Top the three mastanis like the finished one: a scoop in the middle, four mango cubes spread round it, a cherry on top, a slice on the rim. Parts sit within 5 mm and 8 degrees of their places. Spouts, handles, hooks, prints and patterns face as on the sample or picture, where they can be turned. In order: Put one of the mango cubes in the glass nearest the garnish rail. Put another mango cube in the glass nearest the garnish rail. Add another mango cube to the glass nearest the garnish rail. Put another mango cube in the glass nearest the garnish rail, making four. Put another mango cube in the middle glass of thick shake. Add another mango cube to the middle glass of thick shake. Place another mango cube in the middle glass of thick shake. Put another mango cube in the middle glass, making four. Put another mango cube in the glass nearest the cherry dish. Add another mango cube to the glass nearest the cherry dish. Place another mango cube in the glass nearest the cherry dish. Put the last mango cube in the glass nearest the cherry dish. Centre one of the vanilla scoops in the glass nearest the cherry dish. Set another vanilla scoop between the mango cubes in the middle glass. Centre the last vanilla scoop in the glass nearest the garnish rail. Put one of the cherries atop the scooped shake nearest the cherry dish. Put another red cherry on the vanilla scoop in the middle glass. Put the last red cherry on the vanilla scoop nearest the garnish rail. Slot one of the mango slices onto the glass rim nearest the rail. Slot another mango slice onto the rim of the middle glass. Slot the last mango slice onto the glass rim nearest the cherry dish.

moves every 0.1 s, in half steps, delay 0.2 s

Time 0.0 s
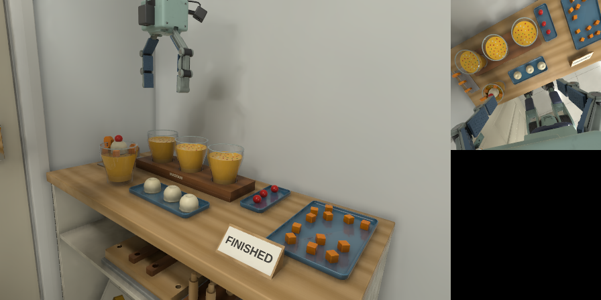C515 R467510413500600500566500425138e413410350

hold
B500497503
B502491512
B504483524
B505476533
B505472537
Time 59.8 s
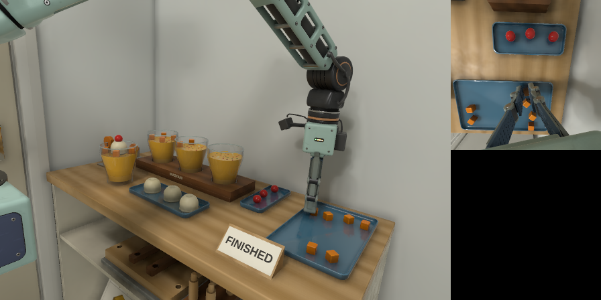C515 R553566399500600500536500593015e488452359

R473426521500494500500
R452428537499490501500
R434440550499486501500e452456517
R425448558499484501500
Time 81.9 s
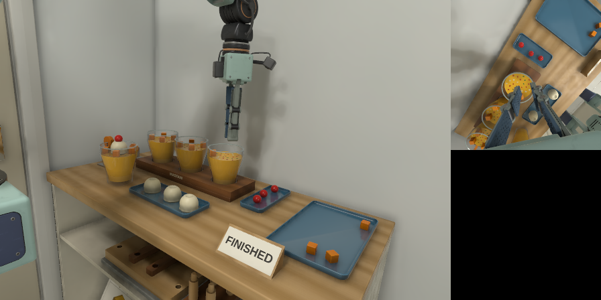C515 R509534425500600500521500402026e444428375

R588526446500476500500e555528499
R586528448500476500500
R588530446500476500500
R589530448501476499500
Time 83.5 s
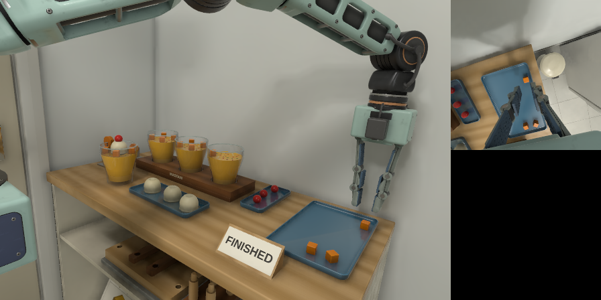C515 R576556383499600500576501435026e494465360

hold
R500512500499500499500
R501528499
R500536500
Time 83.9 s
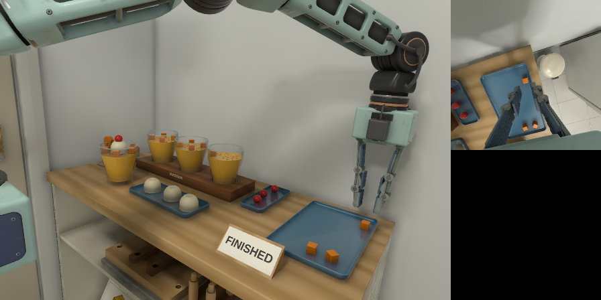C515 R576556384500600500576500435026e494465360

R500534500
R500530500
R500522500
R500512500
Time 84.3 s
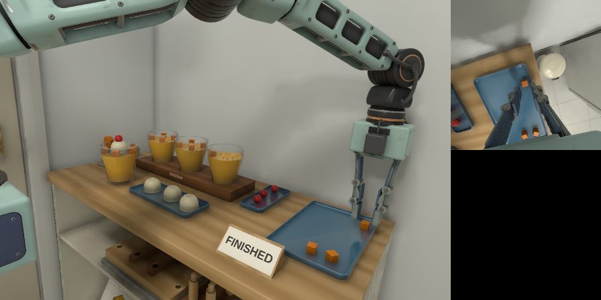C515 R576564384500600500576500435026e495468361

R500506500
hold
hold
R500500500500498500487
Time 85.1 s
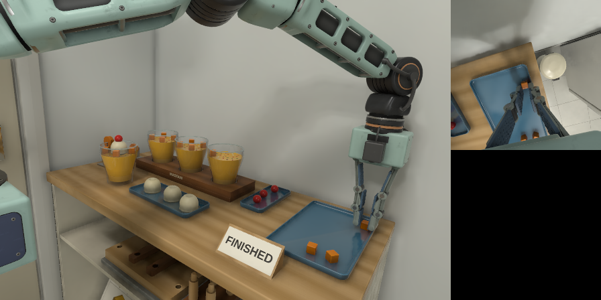C515 R576566384500600500576500435015e496469361

hold
R500482500
R497462503
R484440513500496500500
R465430527500488500500
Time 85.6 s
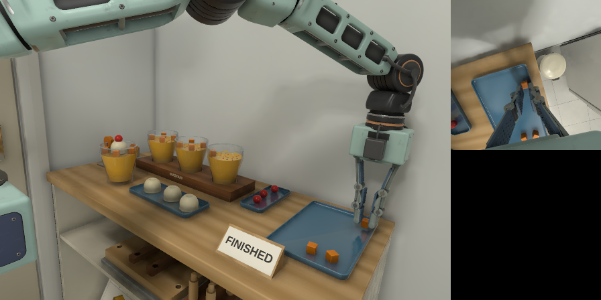C515 R577564384500600500576500435015e496469361

R441438543500480500500
R422454555500476500500
R414466564499474501500
R414468564499472501500e442446527
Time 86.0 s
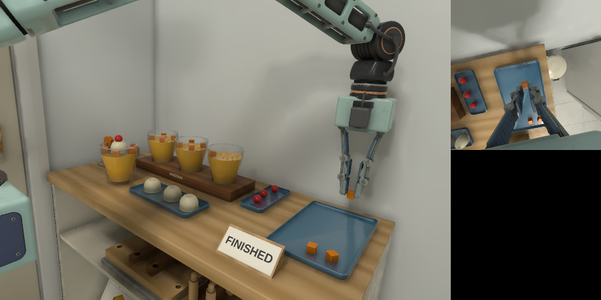C515 R567551391500600500583500444015e489457363

R414468564500472500500e442452524
R414466564500472500500e445456516
R415466562500472503500e449462511
R414466564500472503500
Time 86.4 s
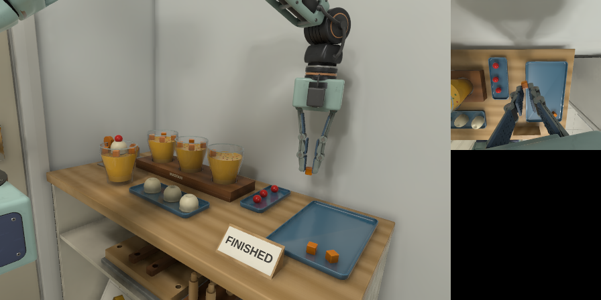C515 R548544405501600500593499462015e475443368

R412470565499472501500
R414474564499472501500
R412480565500472503500
R412486565501472501500
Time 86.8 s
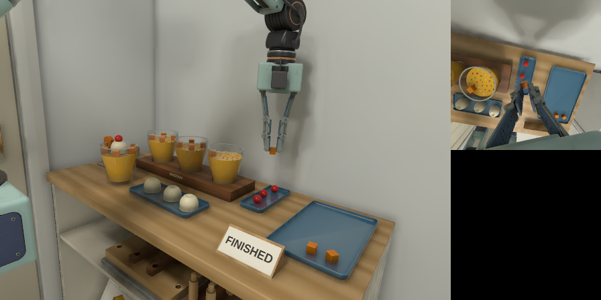C515 R529536419501600500599499483015e464435370

R415494562500474500500
R421498557500476500500
R439500544500482503500
R463498528500488503500
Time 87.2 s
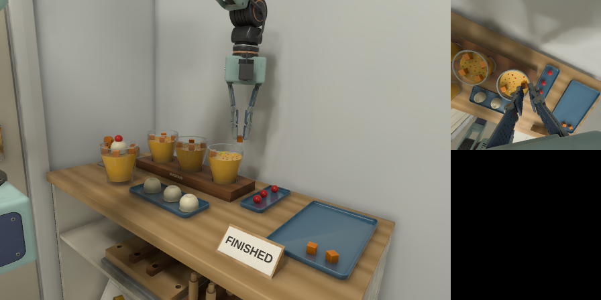C515 R510534433501600500600499504015e455431373

R484500513
hold
R500500500
R500500500
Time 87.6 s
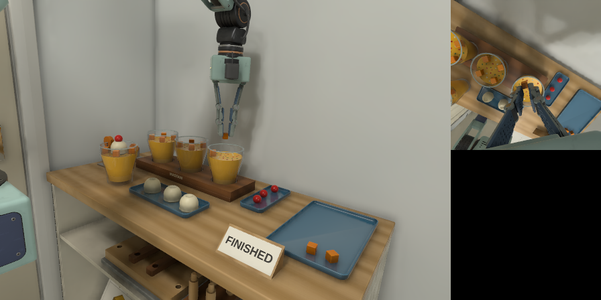C515 R503534438500600500599500511015e452431375

R500502500
R500514500501500499500
R500528500
R500534500
R500532500
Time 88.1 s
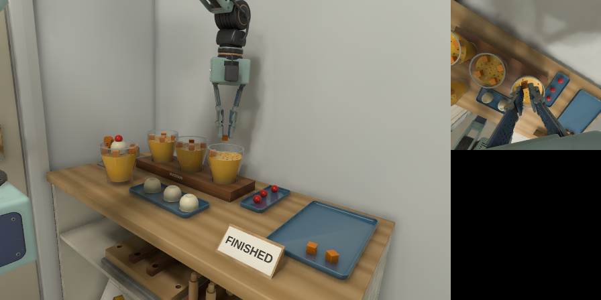C515 R503536438500600500599500511015e452431375

R500528500
R500522500
R500514500
R500506500500500500505
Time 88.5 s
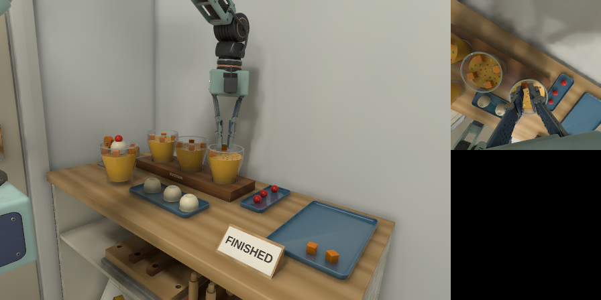C515 R503543438500600500599500511015e453433377

R500502500
hold
hold
hold
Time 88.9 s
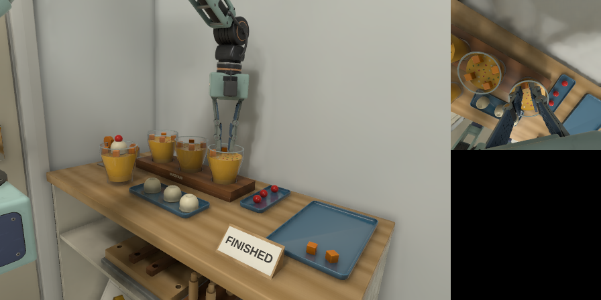C515 R503544438500600500599500511020e454434377

hold
R500482500
R501462499500500500506
R506446492500498500500
R511446480
R525468455500498500500
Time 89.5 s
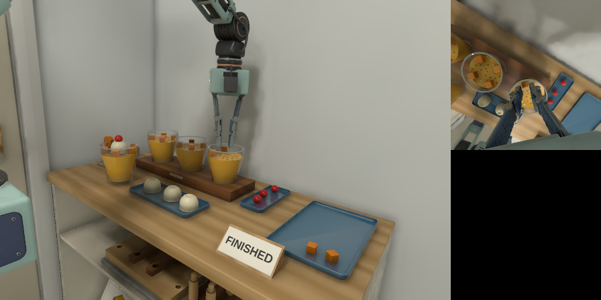C515 R503540438500600500599500511020e453433376

R540498429500496500500
R551514415500494500500
R554520407
R554522407500496500500
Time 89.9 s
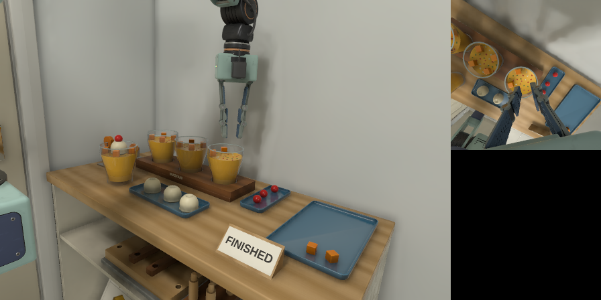C515 R508533429500600501599500514026e453428369

R552524408499494499500
R552528408497494500500
R552530408499494501500
R552530408500494500500
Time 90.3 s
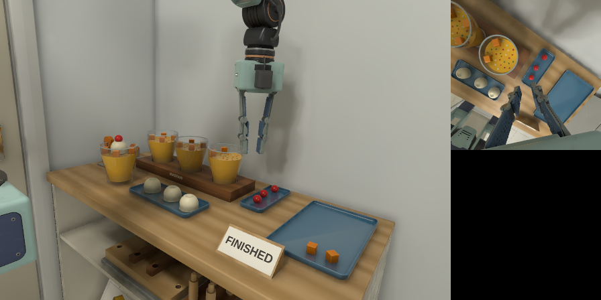C515 R520538408500600501598500517026e458426361

R552530408e528508477
R552530411499496499500
R552532408499494499500
R552530408500494500500
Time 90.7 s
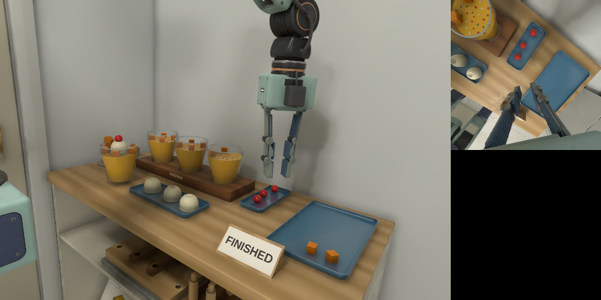C515 R531544388500600501598500521026e465427355

R552530408500496500500
R549528414499496499500
R545526421499496499500
R534520441499496499500
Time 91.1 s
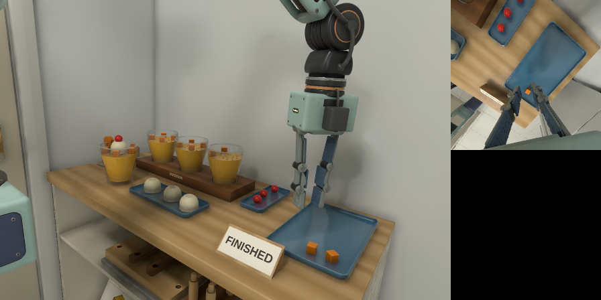C515 R543551368499600500597501525026e474431348

R524512462
R510506482
hold
hold
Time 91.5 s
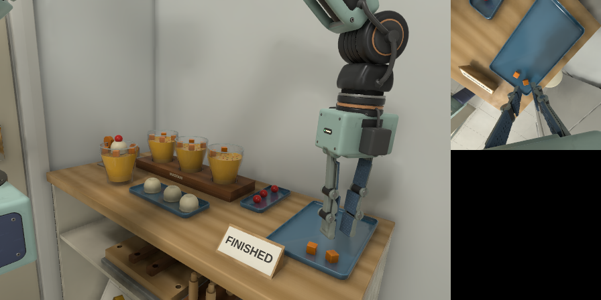C515 R550556355500600500596500528026e480435343

hold
R500514500500502500500
R499528501
R499536501500504500500
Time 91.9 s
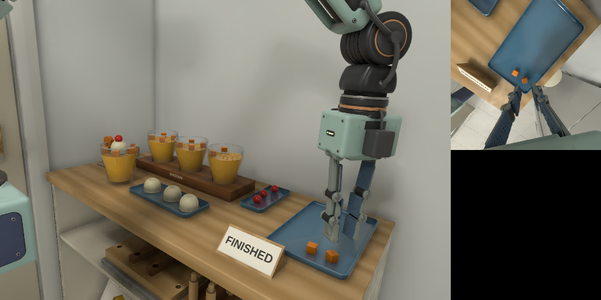C515 R551556354500600500596500528026e480435343

R499536501
R500530500
R500522500
R500512500
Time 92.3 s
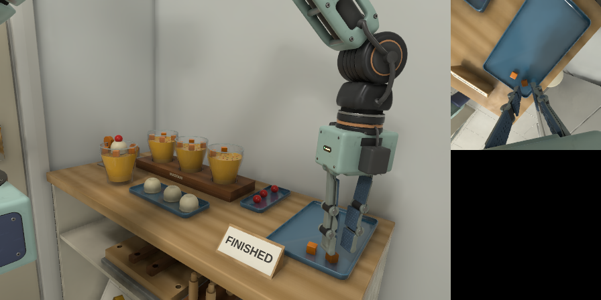C515 R550563354500600500597500526026e483438344

R500506500
hold
hold
R500500500500500500487
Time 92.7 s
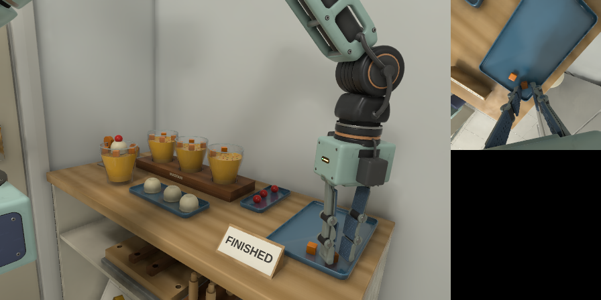C515 R550566354500600500597500526026e484440344

hold
hold
hold
hold
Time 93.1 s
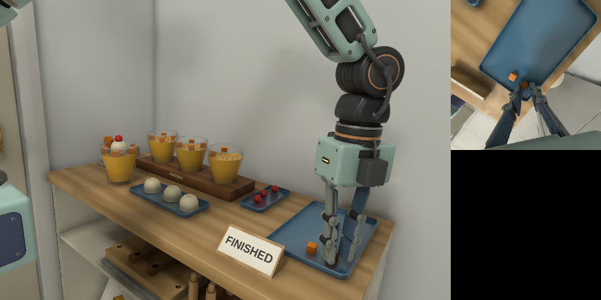C515 R551566354500600500597500526016e484440344

hold
R500482500
R499460501500502500500
R492442511500508500500
R487438524500514500500
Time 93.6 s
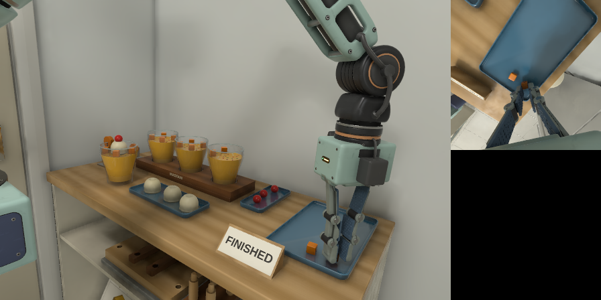C515 R551565354500600500597500526015e483439344

R479450541500524500500
R472468554500534500500
R469478562500538500500
R469482559501538501500
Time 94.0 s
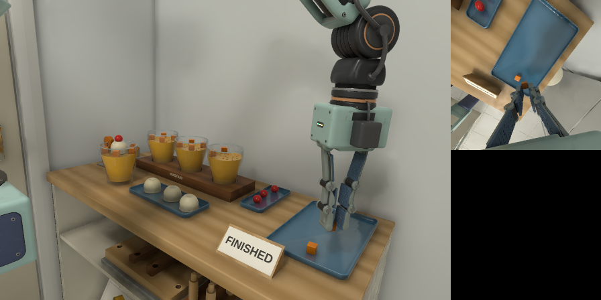C515 R548553359500600500599500515015e477433345

R469482559500538503500
R468480561499538501500
R468480564500538500500e466492537
R468480561500538500500
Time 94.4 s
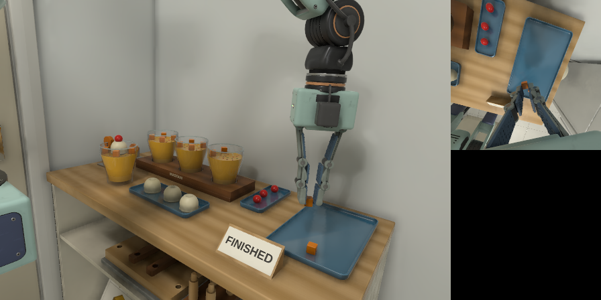C515 R541548372500600500599500486015e470430352

R469480559501538501500
R470480561501538501500
R469480559500538500500
R468480561500538500500
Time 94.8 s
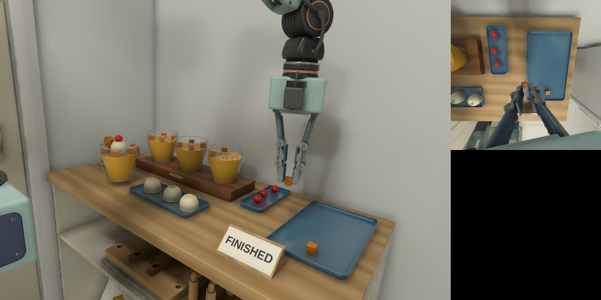C515 R534544386500600500591500458015e463428359

R468480561500538500500
R468480561500538500500
R468480561501538501500
R468482561501538501500
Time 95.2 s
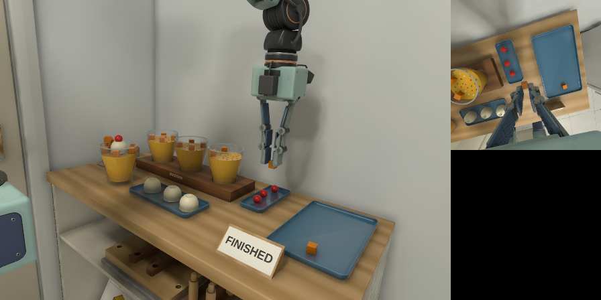C515 R527539399500600500575500433015e457428365

R469484559500538500500
R468488564500538500500
R468492564500538500500
R468496564501538501500
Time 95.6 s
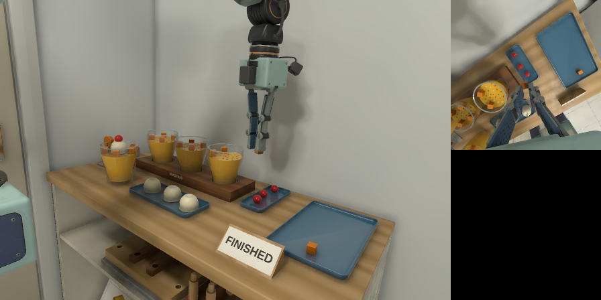C515 R520535413500600500552500415015e452428370

R468498561501538501500
R472500554500534500500
R477500542500526500500
R486500528500516500500
